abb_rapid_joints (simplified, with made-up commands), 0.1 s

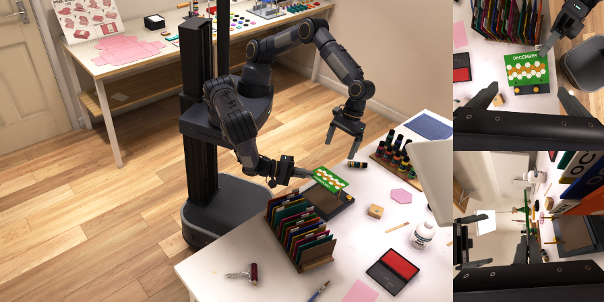R joints 47 63 5 124 120 76 56, 462 -239 889, 93 35 -12, -7 -15 -99, 3. L joints -35 67 -7 54 9 64 81, 536 -174 997, -7 -33 -94, -80 59 -14, 110. Torso joints 573. Base. Camera 623 -1262 1826, -35 69 -64, 89 45 0
T_ROB_R: MoveAbsJ [47.4,62.7,4.7,124.3,119.6,76.0,55.6], v10, fine, tool0;
T_ROB_R: g_MoveTo 3.0;
T_ROB_L: MoveAbsJ [-35.4,66.8,-7.0,53.6,9.1,63.8,81.2], v10, fine, tool0;
T_ROB_L: g_MoveTo 110.0;
Set_torso [572.6];
Set_base [0.0,0.0,0.0];

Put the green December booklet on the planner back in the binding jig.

T_ROB_R: MoveAbsJ [47.5,64.2,4.5,122.6,119.1,76.0,55.8], v80, fine, tool0;
T_ROB_R: g_MoveTo 0.4;
Set_base [0.1,0.0,0.0];
